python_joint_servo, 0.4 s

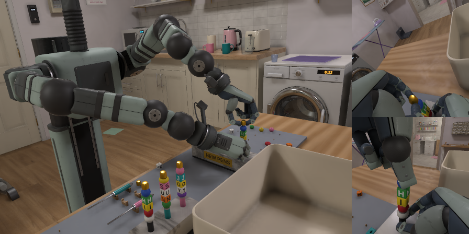R joints 91 10 70 60 15 -4 -18, 663 92 67, -6 74 -67, 100 8 0, 2, tips 13 28 104, 14 49 106, 5 37 57, -8 35 50. L joints 120 -4 46 59 66 -9 26, 665 98 140, 19 -17 -97, -65 -76 0, 3, tips 14 -27 91, 15 -49 93, 5 -36 62, -9 -34 56. Torso joints 642. Base. Camera 1002 -510 410, -66 68 -32, 74 67 -8
right.servo_j([1.594, 0.177, 1.224, 1.051, 0.266, -0.064, -0.317])
right.gripper.move(0.002)
right.move_thumb(0.013, 0.028, 0.104)
right.move_index(0.014, 0.049, 0.106)
right.move_middle(0.005, 0.037, 0.057)
right.move_ring(-0.008, 0.035, 0.050)
left.servo_j([2.086, -0.075, 0.796, 1.027, 1.156, -0.161, 0.449])
left.gripper.move(0.003)
left.move_thumb(0.014, -0.027, 0.091)
left.move_index(0.015, -0.049, 0.093)
left.move_middle(0.005, -0.036, 0.062)
left.move_ring(-0.009, -0.034, 0.056)
torso.move(0.642)
base.move(0.000, 0.000, 0.000)

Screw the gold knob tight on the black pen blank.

right.servo_j([1.594, 0.177, 1.224, 1.050, 0.266, -0.065, -0.317])
right.gripper.move(0.000)
right.move_thumb(0.013, 0.033, 0.103)
right.move_index(0.014, 0.045, 0.104)
left.servo_j([2.157, 0.244, 0.764, 1.299, 0.619, -0.173, -0.157])
left.gripper.move(0.000)
left.move_thumb(0.015, -0.035, 0.086)
left.move_index(0.017, -0.040, 0.087)
left.move_middle(0.005, -0.036, 0.059)
left.move_ring(-0.009, -0.034, 0.053)
